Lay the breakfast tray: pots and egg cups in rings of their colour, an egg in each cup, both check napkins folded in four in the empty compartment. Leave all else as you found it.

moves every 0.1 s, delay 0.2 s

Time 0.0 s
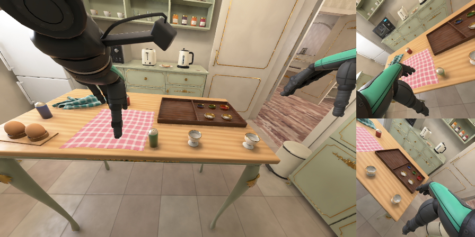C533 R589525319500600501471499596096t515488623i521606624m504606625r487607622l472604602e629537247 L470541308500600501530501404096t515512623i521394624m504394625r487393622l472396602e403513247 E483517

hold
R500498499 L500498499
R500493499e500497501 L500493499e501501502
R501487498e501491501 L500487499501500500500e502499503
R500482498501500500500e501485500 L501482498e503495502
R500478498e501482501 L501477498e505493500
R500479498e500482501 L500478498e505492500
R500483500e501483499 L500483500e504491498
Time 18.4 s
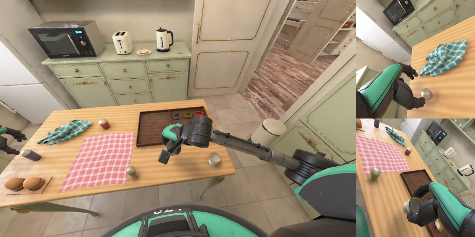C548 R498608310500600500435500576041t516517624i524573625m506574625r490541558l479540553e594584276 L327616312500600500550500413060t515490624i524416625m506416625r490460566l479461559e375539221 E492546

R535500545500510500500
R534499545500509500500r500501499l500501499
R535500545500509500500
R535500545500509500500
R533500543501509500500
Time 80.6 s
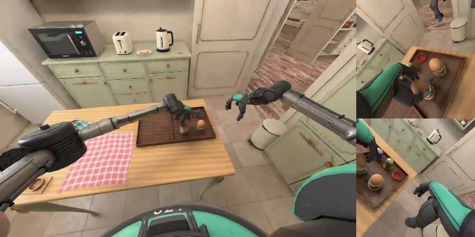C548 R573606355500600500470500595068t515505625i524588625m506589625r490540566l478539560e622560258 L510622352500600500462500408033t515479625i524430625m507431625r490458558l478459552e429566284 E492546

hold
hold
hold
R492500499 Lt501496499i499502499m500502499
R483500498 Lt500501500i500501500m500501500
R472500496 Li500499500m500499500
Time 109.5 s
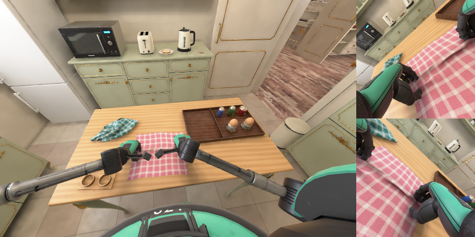C548 R504638320500600502481498598026t517533622i521573625m504575624r488575622l472577609e587596260 L452638312499600502509502400027t516468622i521427625m504423625r488424622l472422609e385566242 E492546

Rt499487502i500506501m500503501 Lt500503501
Rt500490501i500503500 Li500502500m500502500r500503500
Rt500493500i500500499 L500500500t500499500l500502500
Rt500493500i500499500 Lm500501500r500501500
Rt500497500m500499500r500499500 Lr500501500
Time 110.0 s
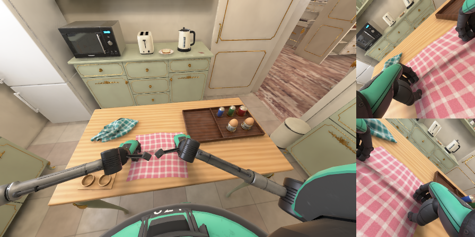C548 R504638320499600502481498598043t515519624i521577626m504577625r487577622l472579609e587596260 L452638313499600502509503400025t516470623i521431624m504429624r488432622l472430609e385566243 E492546

Rt500501500r500496500l500496500 L500501500t500498500i500502500m500502500r500502500l500501500
R500502499t501510499i500496499m500497499r500495500l500495500 L500502500
R500503499t501517498i500492499m500496499l500495500 L500503500t500499500l501501500
Rt502522496i500490498m500495499r500498500 L500504501t500500501r500501500l501502500
Rt501516497m500495500r500497500l500497500 Lt500502501i500499501
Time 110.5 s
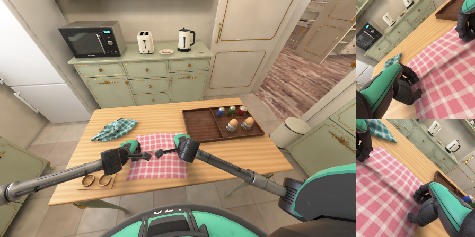C548 R503638320500600502481498598035t515523624i521573625m504574625r488572622l472574609e587596260 L452638313499600503508503400021t515468623i521433624m504431624r488434622l472432609e385566243 E492546

R501503501t500506499m500495500r500495500l500495500 Lt500503501m500500501l500501500
Rt499483503i500507501m500503501r500503500l500503500 L499504500r500501500l500501500
R500503500i500507502m500505502
R500500500500500500500i500507502m500507502 L500500500r500501500l500501500
Rt499489502i500504501m500505501
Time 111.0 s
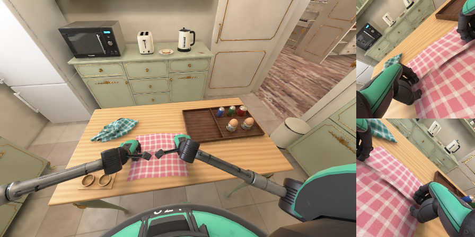C548 R503638320499600502481498598023t516531622i521569624m504570624r487571622l472573610e587596260 L452638313500600503508503400022t515470623i521433625m504431625r488435622l473434609e385566243 E492546

Rt499491502m500504501 Lr500501500
Rt499493501i500501500 Lm500501500
Rt499494501i500499500m500499500
Rt500501500i500496500m500495499r500498500l500498500 L500501500t500498500i500501500
Rt500506499m500497499r500495500l500495500 L500502501t500495499i500503499m500501499
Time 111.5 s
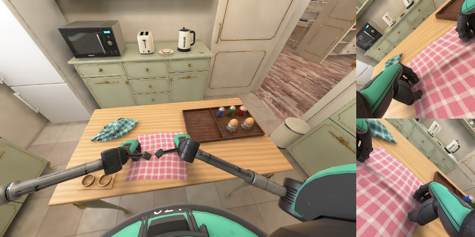C548 R503637320499600502481498598041t515519625i521575626m504576626r487574622l472576609e587596260 L452638313499600502509502400024t515471624i521432625m504432625r488437621l473434609e385566243 E492546

R500503500t501514498i500494499m500497499 L500503501l500501500
Rt501519496i500492498m500496499r500496500l500496500 Lm500501500r500501500
R500503501t501514497i500494498r500497500 Lt501498500
Rt501505499i500497500r500497500l500497500 L499503501
R501502500t499486503i500506501m500502501r500504500l501504500
